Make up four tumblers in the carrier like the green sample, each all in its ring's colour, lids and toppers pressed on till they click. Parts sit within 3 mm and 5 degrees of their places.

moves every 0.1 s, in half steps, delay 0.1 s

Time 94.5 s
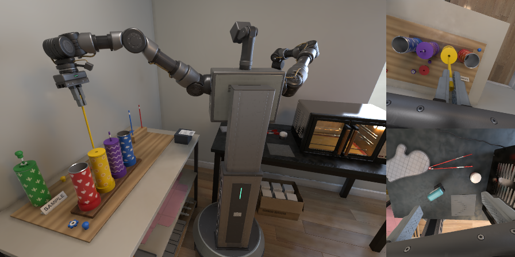C525 R669589624500600500600500498110e689508567 L388556428515599496477500403007e435494472

L511514498
L502514499
L498514501
L498514501
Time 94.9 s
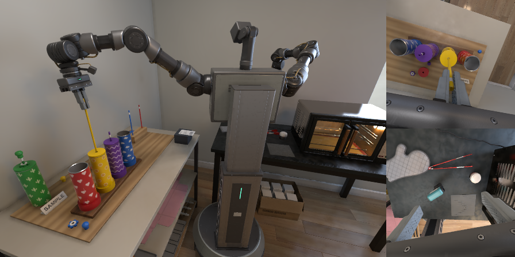C525 R669589624500600500600500498110e689508567 L390559428515599496477500403007e438493468

L500512500
hold
L502502499
hold
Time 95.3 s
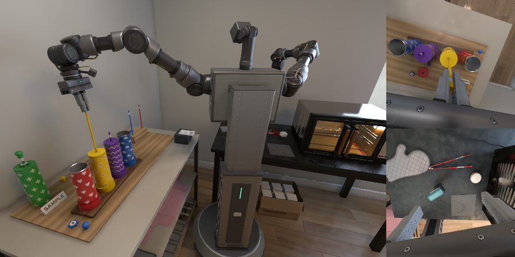C525 R669589624500600500600500498110e689508567 L389562428515599496477500403007e438494467

hold
L500524500
L500552500
L499584498
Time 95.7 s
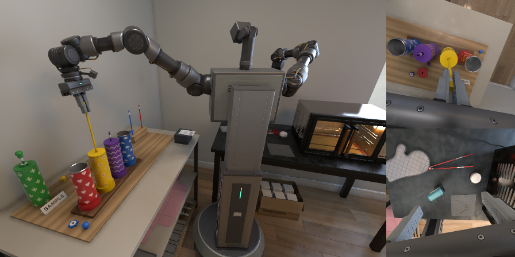C525 R669589624500600500600500498110e689508567 L389565428515599496477500403007e438494466

L499602498
L499616498
L500616500e500552452
L500614500e496554460
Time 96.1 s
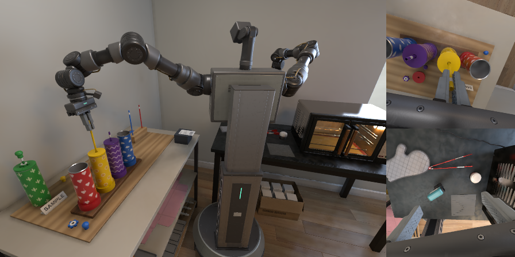C525 R669589624500600500600500498110e689508567 L389586427515599496477500403007e439502455

L500606500
L500582500
L500558500
L500534500
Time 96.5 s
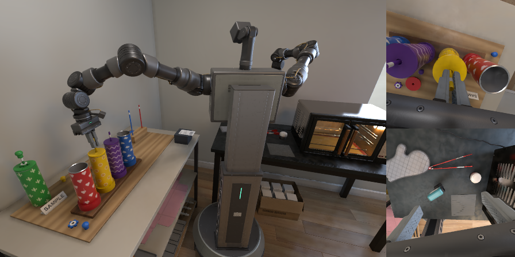C525 R669589624500600500600500498110e689508567 L389606428515599496477500403007e437513448

L500518500
hold
hold
L500500500
hold
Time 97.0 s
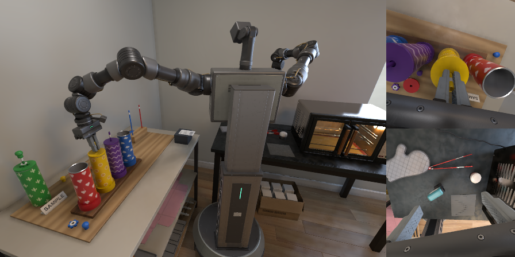C525 R669589624500600500600500498110e689508567 L389610428515599496477500403007e437516447

hold
L500500500500498500513
hold
hold
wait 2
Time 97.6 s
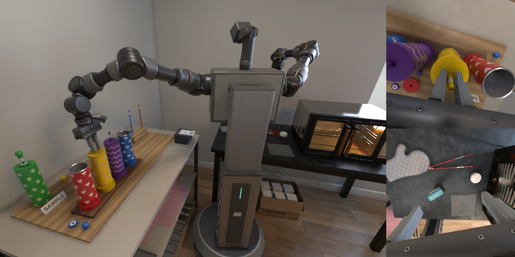C525 R669589624500600500600500498110e689508567 L389610428515599496478500403020e437517447

hold
L500486500
L501462502
L500440500500502500540
L498430501501502502540
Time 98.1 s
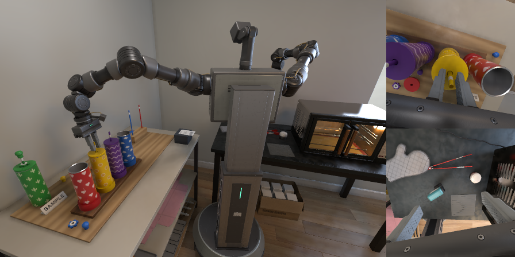C525 R669589624500600500600500498110e689508567 L389606428515599496478500403020e437515448

L483450504502504503540
L463492509503508505540
L441536516504512507540
L424566523505516511538
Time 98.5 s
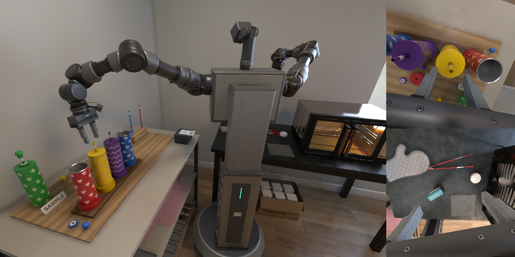C525 R670589624500600500600500498110e689508567 L386597429513599497474500403054e436510452

L418582531506518513500
L423588540507520515500
L433590548508520516500
L441590557508522516500
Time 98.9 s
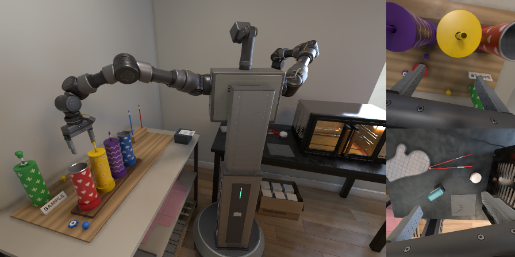C525 R669588624500600500600500498110e689508567 L370612435505600500463502407092e428524455

L447590562508522516500
L455592567506522517500
L462592574508520516500
L473588579507520515500
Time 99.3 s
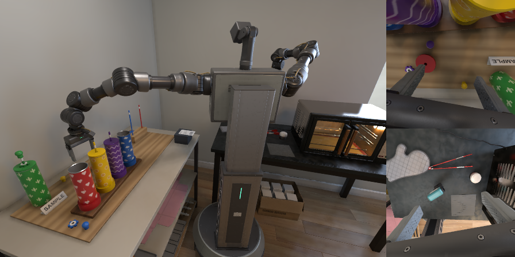C525 R669589624500600500600500498110e689508567 L359631447494600506448502414092e423538457

L483584580507520515500
L491582586507520515500
L498570575506516513500
L500552559504512509500
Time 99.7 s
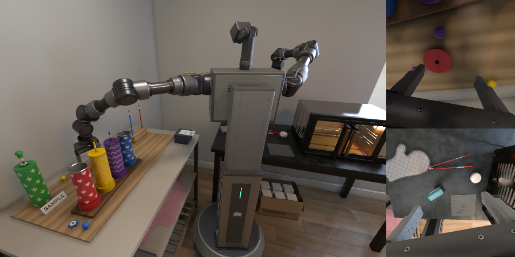C525 R669589624500600500600500498110e689508567 L355649464486598513437501423092e422550458

L501530535503508505500
L501512516
L501502502501500502500
hold
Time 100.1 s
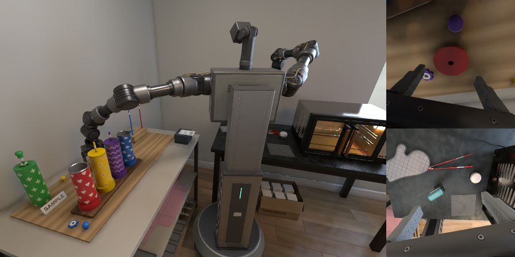C525 R669589624500600500600500498110e689508567 L355657473482597516432500427092e422555459

hold
L501516502
L501534502
L501540502500502500500
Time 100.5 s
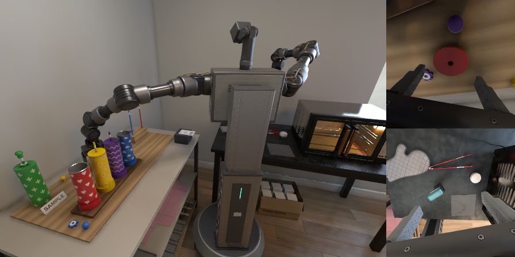C525 R669589624500600500600500498110e689508567 L355658472482597516432499427092e422556458

L503536501
L502524499
L502514499e501522502
L502506499
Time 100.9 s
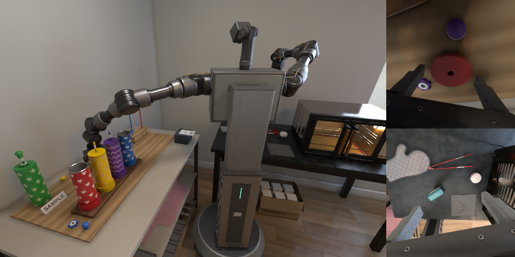C525 R669589624500600500600500498110e689508567 L355665473482597517431500427092e422562460

hold
hold
L500500500499500498463
hold
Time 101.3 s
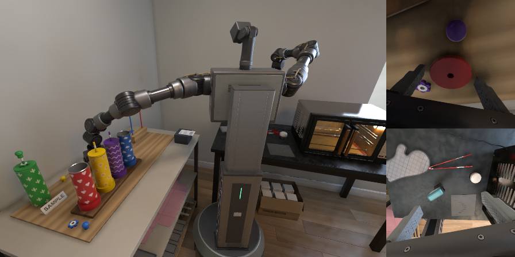C525 R669589624500600500600500498110e689508567 L355666472482597516431499427092e422564460

hold
hold
hold
hold
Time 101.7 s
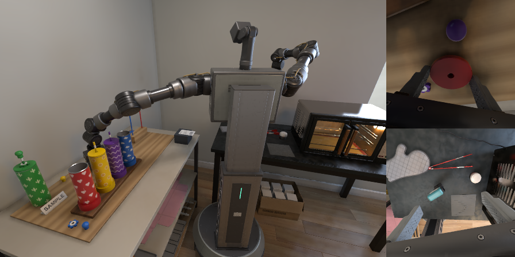C525 R669589624500600500600500498110e689508567 L355666472483597516431500427075e422564461

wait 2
L500478500
L500454500
L502426499
L502406499
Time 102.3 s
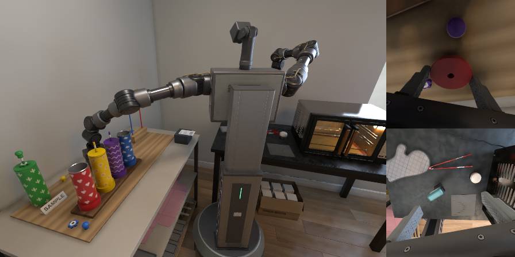C525 R669589624500600500600500498110e689508567 L355662472483597516431499427075e422560459

L500396500
L501394502
L501394502
L500392500
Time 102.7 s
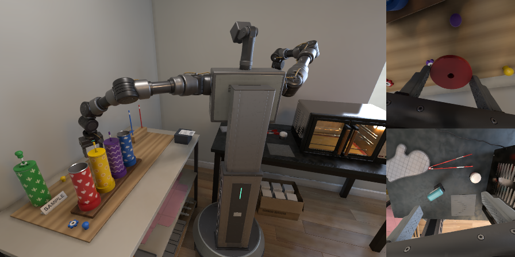C525 R669589624500600500600500498110e689508567 L355641472482597516431499427075e424545455

L500392500
L500394500
L500394500
L500394500
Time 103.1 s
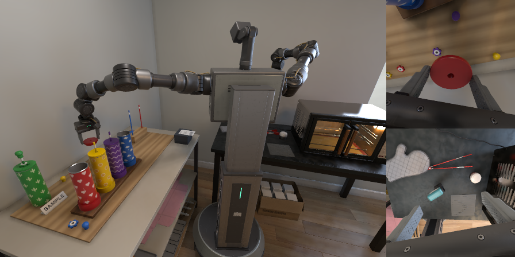C525 R669589624500600500600500498110e689508567 L355619473482597516431499427075e427530453

L500396500
L500402500
L500422500
L501446502
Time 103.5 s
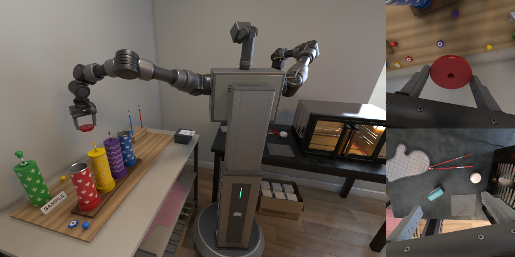C525 R669589624500600500600500498110e689508567 L355598472482597516431499427075e430517455

L500474500
hold
hold
hold
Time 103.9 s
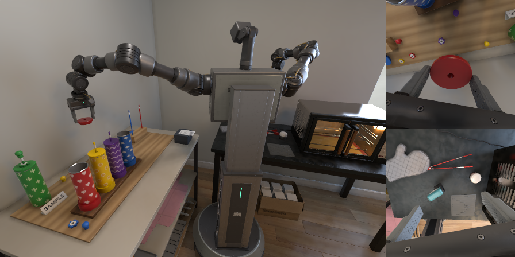C525 R669589624500600500600500498110e689508567 L355591473483597516431499427075e431513457

L500500500
B500500505
B500500518
R498500501 L501500497 B500500537
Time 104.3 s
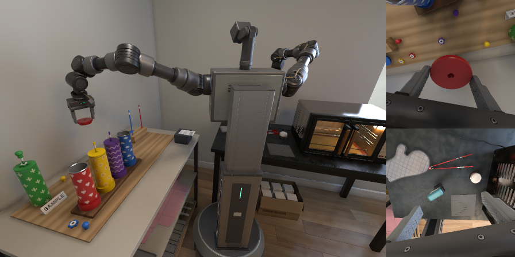C525 R669589625500600500600500498110e689508567 L355591472483597516432500427075e431513457

R496498500 B500500552
L498502494503500501500 B500500559
R496498498 B500500557
B500500548
